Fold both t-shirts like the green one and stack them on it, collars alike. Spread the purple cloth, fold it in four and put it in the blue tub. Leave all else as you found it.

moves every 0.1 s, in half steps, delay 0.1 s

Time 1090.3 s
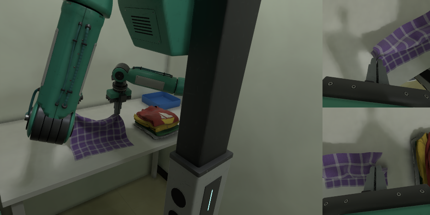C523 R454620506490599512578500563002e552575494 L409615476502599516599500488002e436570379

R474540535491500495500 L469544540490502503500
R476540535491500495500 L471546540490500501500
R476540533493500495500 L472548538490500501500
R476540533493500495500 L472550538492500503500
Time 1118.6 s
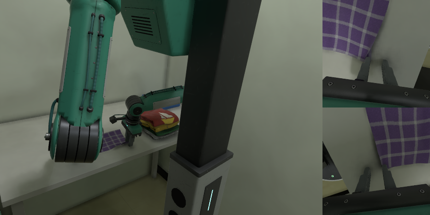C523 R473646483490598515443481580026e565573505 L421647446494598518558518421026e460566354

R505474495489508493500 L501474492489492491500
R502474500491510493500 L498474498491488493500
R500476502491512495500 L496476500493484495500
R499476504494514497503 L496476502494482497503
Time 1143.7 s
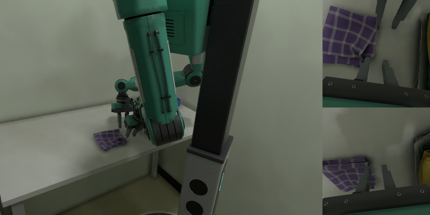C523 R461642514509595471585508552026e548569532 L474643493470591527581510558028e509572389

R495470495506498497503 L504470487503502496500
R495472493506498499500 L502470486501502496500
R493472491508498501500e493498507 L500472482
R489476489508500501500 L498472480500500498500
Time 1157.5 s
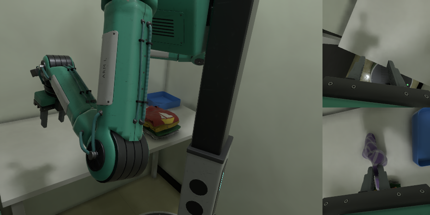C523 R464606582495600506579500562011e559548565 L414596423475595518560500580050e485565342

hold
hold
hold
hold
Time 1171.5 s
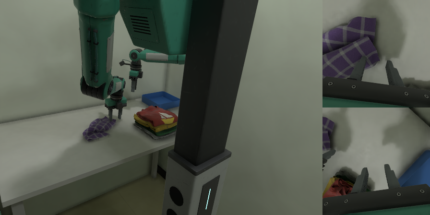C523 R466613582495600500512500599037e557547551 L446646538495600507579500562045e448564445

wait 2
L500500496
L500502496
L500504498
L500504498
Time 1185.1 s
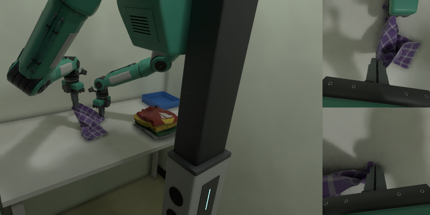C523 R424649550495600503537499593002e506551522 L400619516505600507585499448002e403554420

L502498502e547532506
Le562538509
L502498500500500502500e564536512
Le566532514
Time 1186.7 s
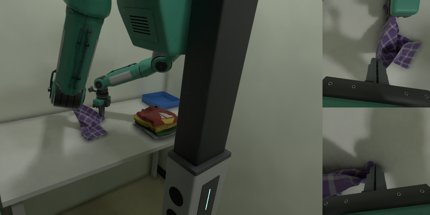C523 R424648549495600502536499593002e506551522 L399619516505600507585500448002e429567425

R505444491502488498500 L495482489499504504500
R504438487502484498500 L492478487499506504500
R504434485502482500500 L490476487499506506500
R506434485504480500500 L490476483499506506500
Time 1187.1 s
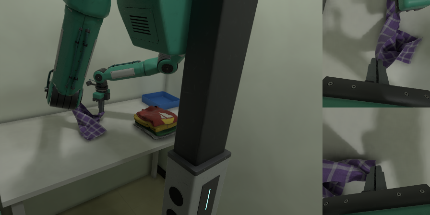C523 R425636547496600504526497597002e514554526 L397615514502600507583502444002e428567423

R508436485504478500500 L490472481499506506500
R510436483504476500500 L491470479499508508500
R514438480504474501500 L493470477501508508500e494502485
R515438476506474501500 L493468473501508508500
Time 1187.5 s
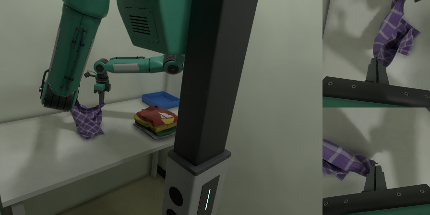C523 R427621543494600507506494600002e523555531 L395608510496600506579507440002e425567418

R517438476506472501500e526492527 L495466472499508508500
R519440475506472503500 L496464470499508510500
R519440473507472505500 L496464470499508510500
R521442471507472505500 L500464468501508510500
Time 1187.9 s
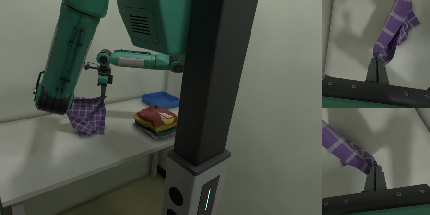C523 R430608538490599510486488598002e530554537 L393601504489599507575512435002e423567412

R521442471507474505500 L500462468501508510500
R521442471507476505500 L500464468501508510500
R520444469507478505500 L502466466503508510500
R520446469507480507500 L504466465503508510500
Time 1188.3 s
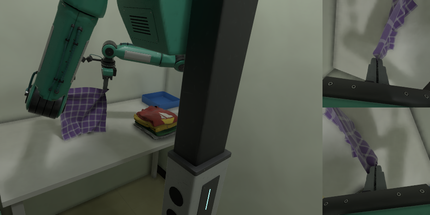C523 R434596531483598513469482593002e535553541 L393593497483598509570519431002e421567404

R520446467507482507500 L506464463503508510500
R522446465507484509500 L509464461503508510500
R524448463507484509500 L511464460505508509500
R524452463507484509500 L513466460505508509500
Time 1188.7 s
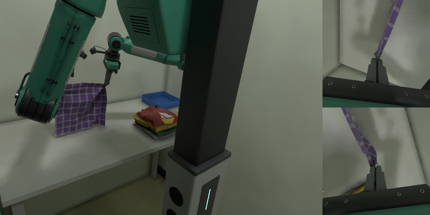C523 R439584524475596516459475587002e539552543 L395586489476596514564526427002e419566395

R522458465507486509500 L513468462505508509500
R519466471505490507500 L510474470505506507500
R514476480503494506500 L507482479503504506500e504500479
R507486491 L504490487
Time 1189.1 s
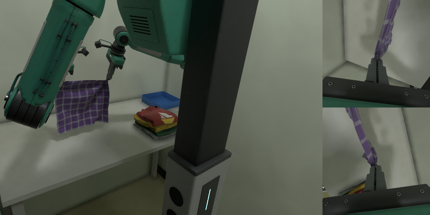C523 R442577518468593517454469583002e542552544 L397580483472594518559532426002e418565388

L501496496500500502500
hold
hold
hold
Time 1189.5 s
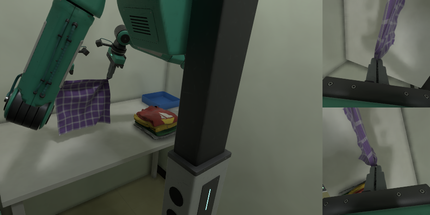C523 R443576517468593517453469583002e542552544 L397580482472594519558532425002e419565387

hold
R504500500
hold
hold
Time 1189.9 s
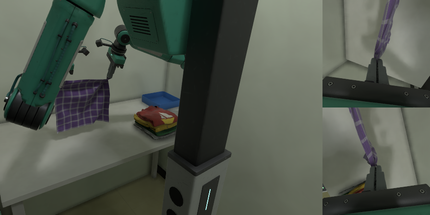C523 R443576517467593517453469583002e542552544 L397580482472594519558533425002e419565386

hold
hold
hold
hold
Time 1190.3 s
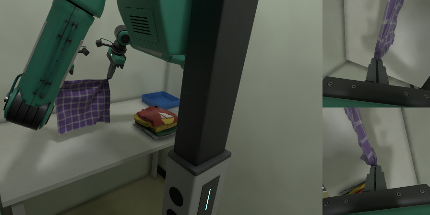C523 R443577517467593517453469583002e542552544 L397580482472594519558533425002e419565386

hold
hold
hold
hold
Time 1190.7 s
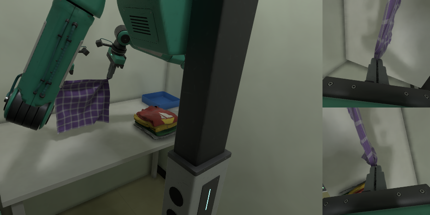C523 R443577517467593517453469583002e542552544 L397580482472594519558533425002e419565386

hold
hold
hold
hold
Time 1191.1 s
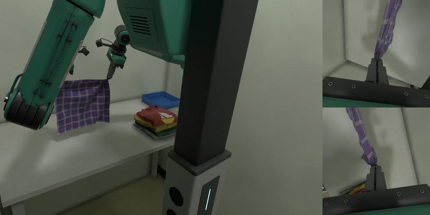C523 R443577517467593517453469583002e542552544 L397580482472594519558533425002e419565386

hold
hold
hold
hold
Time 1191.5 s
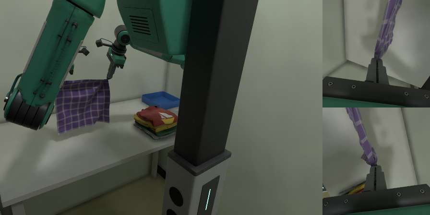C523 R443577517467593517453469583002e542552544 L397580482472594519558533425002e419565386

hold
hold
hold
hold
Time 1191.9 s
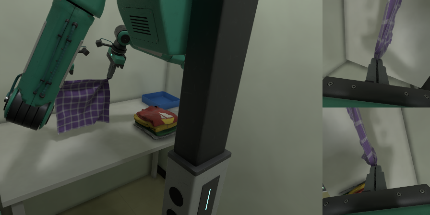C523 R443577517467593517453469583002e542552544 L397580482472594519558533425002e419565386

hold
hold
Le507504505
Le526514511
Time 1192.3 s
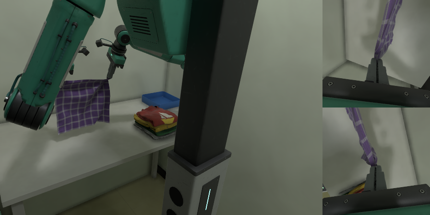C523 R443577517467593517453469583002e542552544 L397580482472594519558533425002e419565386

Le542520517
Le540518517
hold
hold
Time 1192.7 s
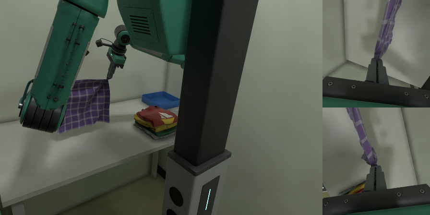C523 R443576517467593517453469583002e542552544 L398580482472594519558532425002e427568389

hold
hold
hold
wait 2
R509498489502500502500 L508498487500500502500
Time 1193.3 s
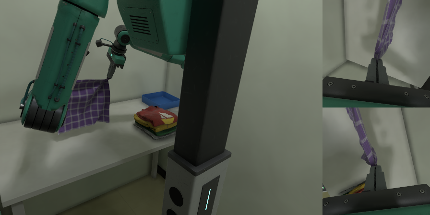C523 R443577517467593517453469583002e542552544 L397580482472594519558532425002e427569389

R517498476504500503500 L517498474502500504500
R528500462506502503500 L527500460504500503500
R533502454506502503500 L534502451505500505500
R534506451506502501500 L536506449505498505500e531496438
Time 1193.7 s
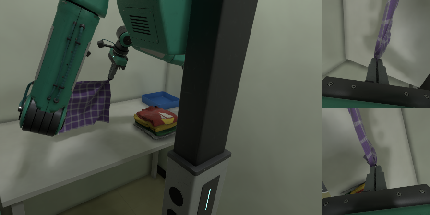C523 R446577512465592519454466582002e544553543 L401580477470593521558535426002e429569383

R534508451504500501500 L536508451504500503500e533494438
R533510456504500501500 L535510455502500504500
R533514460 L533514458
R532528462 L529528460
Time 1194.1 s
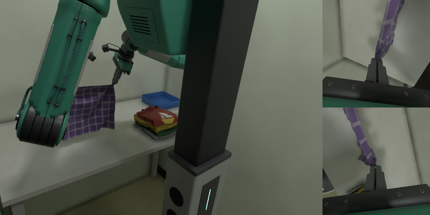C523 R453579501464590523456462581002e547558537 L409582466467592523557539427002e437567366

R530544464 L528544464
R519550477 L519552477
R507552495500502500500e518504496 L507554493
R492552515496504499500 L490552515498498498500
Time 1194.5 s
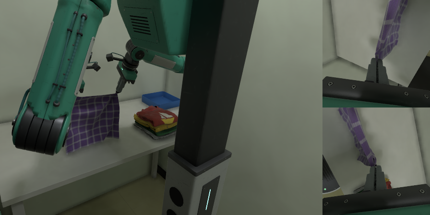C523 R458588495464590523456462581002e552560534 L414592460467592523557539427002e442564358

R478550533494504497500 L476548531495496495500
R473546540496506497500 L470542538495494495500e496520551
R473542540495506495500 L472538536496494497500
R474538537495506495500 L476536533496494497500
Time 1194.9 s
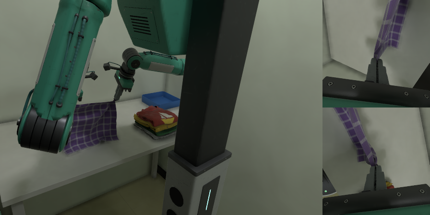C523 R453599502467592521458466584002e552560535 L408603467470593519560535428002e441568367

R472536538497506494500 L476536533497494494500
R471536540497506492500 L472534536497494492500
R469534542497508490500 L470534538497494494500
R469534542497508490500 L470534538497494494500
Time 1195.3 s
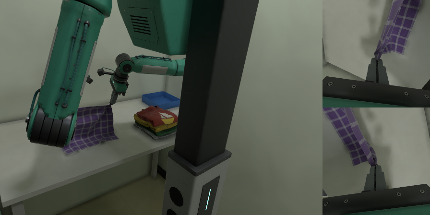C523 R447607509472594520460470586002e548559535 L403610473473595516564530430002e439570375

R471536540497508492500 L472534536497492494500
R473536540495510495500 L474532535497492494500
R473536540495510495500 L474532533497494494500
R472536538495510495500 L474534533497494494500
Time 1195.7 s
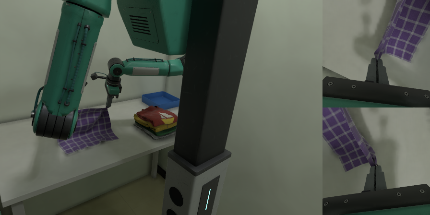C523 R441615518479596519464475590002e541559534 L396618482477597512570525433002e436571386

R472536538495510495500 L472534534497492494500
R473538540495510495500 L472534536497492494500e493502559
R471536540495510495500 L474532535497492494500
R473536540495512495500 L476532533497492494500
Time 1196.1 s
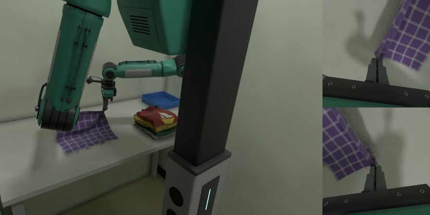C523 R434623526485598516469480593002e534558532 L390626489481598509574520436002e434572397

R472536538495514495500 L474534533497490494500
R472538538495514495500 L474534533497490494500
R472538538495514495500 L472534534497490494500
R472536538495514495500 L474534535497490494500
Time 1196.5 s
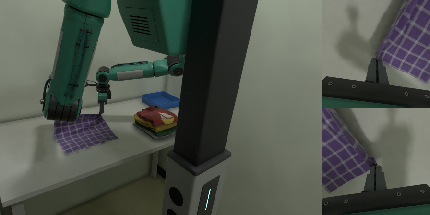C523 R428632534491599513477485596002e524557529 L384634497486599506579515441002e431570409

R472536538495514495500 L474534533499490494500
R474534535495516495500 L476532531499490494500
R476530531495516495500 L479528529499490494500
R483524524495512495500 L483520522499492494500
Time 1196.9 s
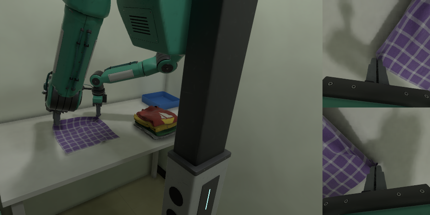C523 R421641542496599510488490599002e510552525 L378642504491599504584510447002e427567422

R490516517496508497500 L488514516501494496500
R497506508 L495506507
R502498502500502500500
hold
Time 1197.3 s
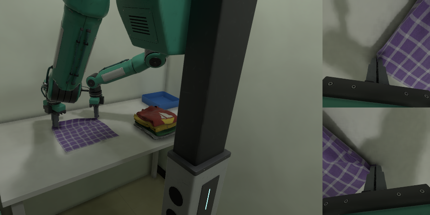C523 R418645546500600507494493600002e498546520 L375646508494600504587507451002e425564429

hold
hold
R504490498500506500500 L502492498498502500500
R505482495498514500500 L503482496498504498500
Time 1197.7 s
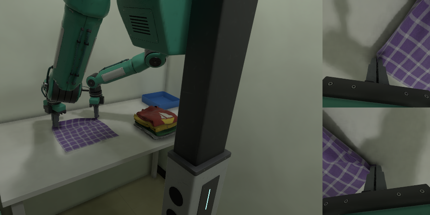C523 R418645546500600507494493600002e498546520 L375646508494600504587507451002e425564429

R509472493496520500500 L507474493498504496500
R511466491494526501500 L509468493498506496500
R513466488494530501500 L509466491496508497500
R513466488494532501500 L511468489495508495500
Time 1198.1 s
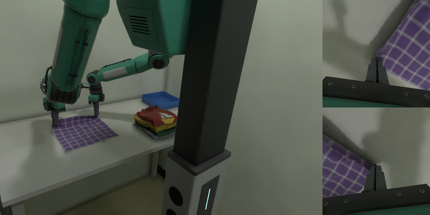C523 R419640545500600504508496600002e503548523 L376641507496600503585505448002e425564427

R511468489496532500500e520506514 L512470486495508495500
R512472486496532500500 L512472486496510497500
R514476484498534500500 L512476486498510496500
R514478484500534500500 L512478484498510496500
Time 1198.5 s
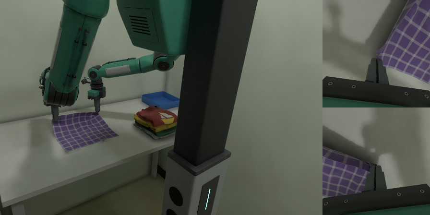C523 R421633542500600500535500594002e511552526 L378634504499600499581500441002e424565424

R514480484502532500500 L514478482498510496500
R516482484502532498500 L514480482498510496500
R516484482502534498500 L516484482496512497500
R516484482502534498500 L516484482496512497500
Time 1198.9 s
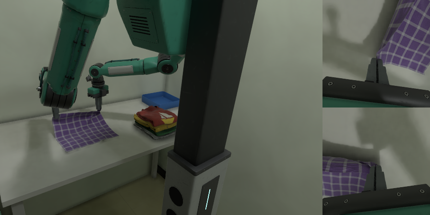C523 R424629539501600501557498582002e515555524 L381630501502600498576497435002e423566420

R518488482502532498500 L516486480498510496500
R516488482502532498500 L516488480498510496500
R518492480504532498500 L518490480496512497500
R518492480504532498500 L517492478496514497500
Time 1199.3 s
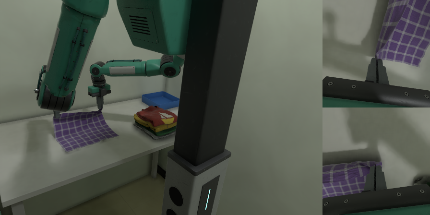C523 R427627535503600502576497565002e518558522 L384628497504600495570493429002e423567416

R520494479503534496500 L515492478496512497500
R518494480503532496500 L515492478496512497500
R519494477501532496500 L517494478496514497500
R522494479501532496500e504508487 L519496477496514497500e505504489
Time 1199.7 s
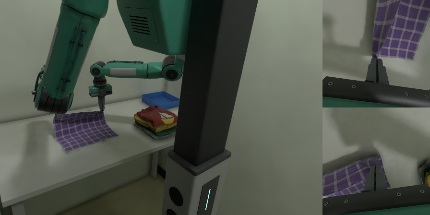C523 R431626530506600504589493545002e521561517 L387626492506599491563489423002e423567412

R522496479503532494500e502506488 L519494475496512497500
R522498479503532494500 L519494477496512497500
R519498477501532494500 L517498476494514497500
R521500477501532492500 L519500475494514497500
